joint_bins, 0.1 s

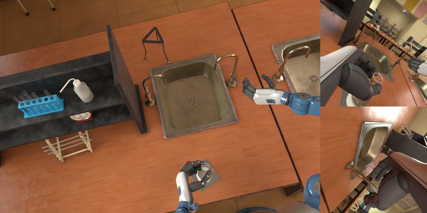R joints 79 121 -87 138 34 -27 -33, 517 -660 182, 68 -68 -27, 62 73 -30, 60, tips 21 26 177, 30 107 178, 6 107 178, -18 108 173, -39 111 155. L joints 77 45 -91 132 27 -25 128, 518 -133 157, -28 -88 -38, -95 30 -1, 28, tips 21 -40 176, 29 -89 178, 6 -89 178, -17 -84 172, -40 -88 156. Torso joints 182. Camera 358 169 1611, 32 -29 -90, -83 -55 -12

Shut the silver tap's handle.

128 128 128 128 128 128 128 112 128 128 128 128 128 128 128 128 128 128 128 128 128 128 128 124 127 128 127 125 128 127 26 128 128 128 128 128 128 128 128 128 128 128 128 128 128 128 128
